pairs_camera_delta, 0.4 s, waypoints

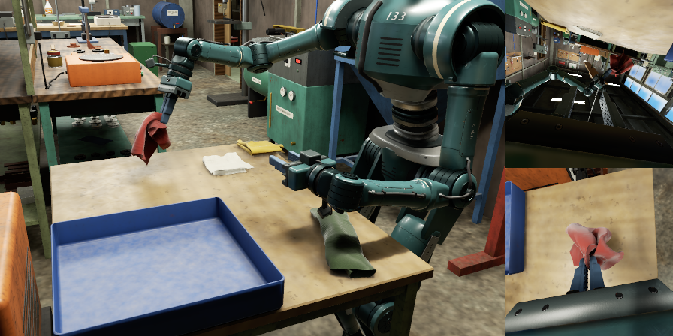R -250 -137 1287, -33 94 1, -56 -21 80, 6. L 72 -21 1052, -52 -33 79, -85 19 -49, 44. Base. Camera 518, 2 -93 -37

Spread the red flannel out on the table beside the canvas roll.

R: position x=+28 y=-49 z=-53 rotation rx=-8.3 ry=+3.5 rz=-1.2 grip=-1 | L: position x=+0 y=+0 z=+0 | base forward=+0 left=+0 turn_left=+0.0
